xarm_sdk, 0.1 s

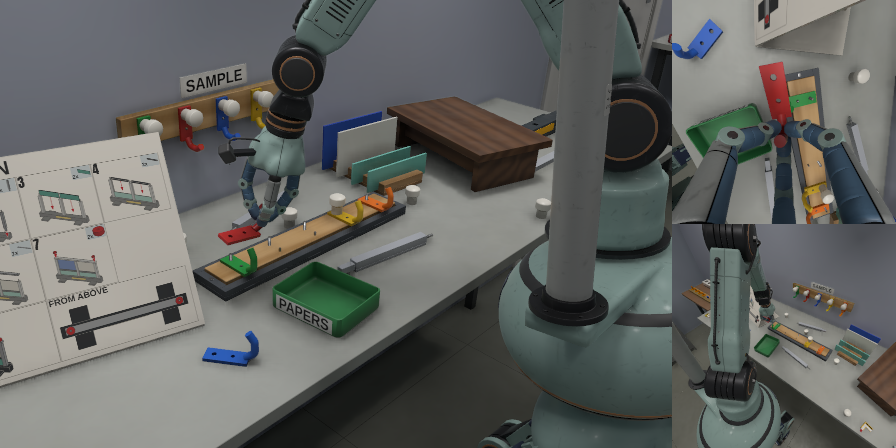R 397 257 150, 19 12 -97, 75 -66 6, 6, tips 0 -12 146, 8 4 146, -10 6 146. Base. Camera -363 905 662, 60 -65 -47, -72 -69 4
arm.set_servo_cartesian([396.7, 256.6, 149.7, 176.2, -12.7, 49.7])
arm.set_gripper_position(37)
arm.move_thumb(0.0, -12.3, 146.0)
arm.move_index(8.0, 4.5, 145.7)
arm.move_middle(-10.3, 5.7, 146.1)
base.move(0.0, 0.0, 0.0)

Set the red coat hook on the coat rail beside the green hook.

arm.set_servo_cartesian([401.6, 237.9, 153.7, 181.2, -13.0, 23.5])
arm.set_gripper_position(0)
arm.move_thumb(0.0, 2.5, 138.0)
arm.move_index(-9.8, -6.3, 133.8)
arm.move_middle(7.6, -5.3, 134.1)
